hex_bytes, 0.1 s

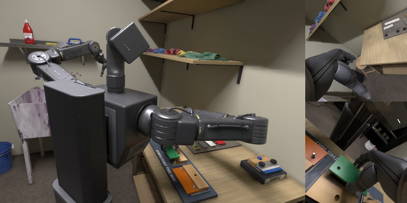R 117 487 711, 0 100 1, -95 0 -31, 47, tips 12 8 104, 20 68 105, 5 68 105, -8 35 49, -18 34 44. L -294 187 1099, 0 100 0, -59 0 -81, 81, tips 13 10 103, 18 -89 104, 3 -90 105, -11 -90 102, -24 -88 86. Base. Camera 559, 2 31 95, 100 -6 0

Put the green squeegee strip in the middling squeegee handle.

804803813800800800976800800800800800800800800800800800800800800800800800800800800800000800800800800800800800800800800800800800800800800800800
